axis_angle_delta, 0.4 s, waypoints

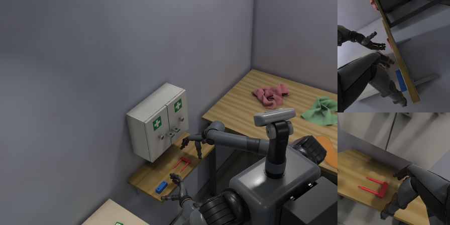R 703 -118 63, 2 28 -96, 97 24 9, 96, tips 17 -13 122, 29 105 124, 6 107 125, -18 107 121. L 599 106 26, 87 44 -21, -47 88 -12, 96, tips 16 13 122, 29 -106 123, 6 -107 125, -18 -106 121. Base. Camera -504 701 1501, 68 -40 -62, -56 -82 -9

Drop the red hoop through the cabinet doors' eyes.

right position: 1.6 1.3 -1.2; rotation: 0.21 0.92 -0.34 8.2; thumb: 0.0 0.0 0.0; index: 0.0 0.2 0.0; middle: 0.0 0.0 0.0; ring: 0.0 0.0 0.0
left position: 0.0 0.1 -0.1; rotation: 0.47 0.15 0.87 0.1; thumb: 0.0 0.0 0.0; index: 0.0 0.0 0.0; middle: 0.0 0.0 0.0; ring: 0.0 0.0 0.0
base: 0.0 0.0 0.0
